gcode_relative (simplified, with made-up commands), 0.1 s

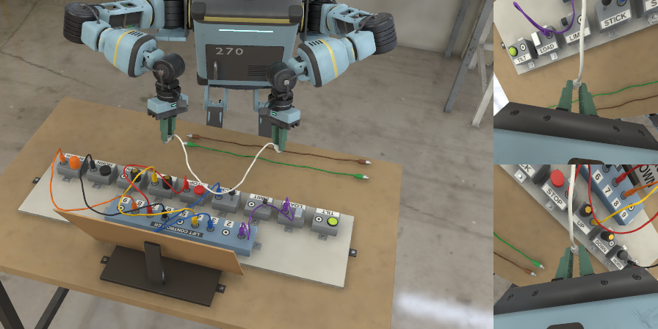R 500 -227 158, 26 -5 -96, 66 -72 22, 12. L 531 98 161, 27 4 -96, -71 -67 -23, 13. Base. Camera 1686 -52 1234, -71 4 -71, 1 100 4

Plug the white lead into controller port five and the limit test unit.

T1 G91 G1 X27.2 Y6.6 Z1.1 A4.2 B-2.8 C-2.9 S0.0
T2 G91 G1 X14.6 Y-9.2 Z0.3 A-4.3 B-2.7 C2.7 S0.4
